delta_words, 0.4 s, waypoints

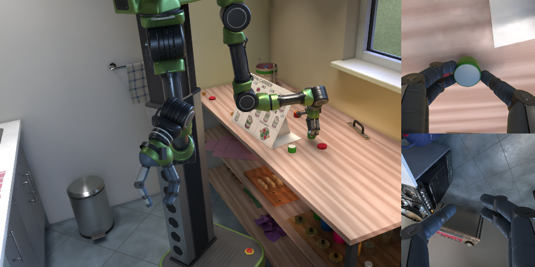R -162 583 791, -2 87 -50, 81 31 50, 36, tips 0 -27 145, 12 26 147, -12 26 147. L 479 920 1719, 0 100 0, -11 0 99, 32, tips 0 25 145, 12 -25 147, -12 -24 146. Base. Camera 1762, -4 45 89, 100 9 0

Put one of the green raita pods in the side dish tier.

R right 1 open 1t500500500i500500500m500500500 L right 128 up 63 away 55 cw 14 close 15t500485495i500513496m500512496
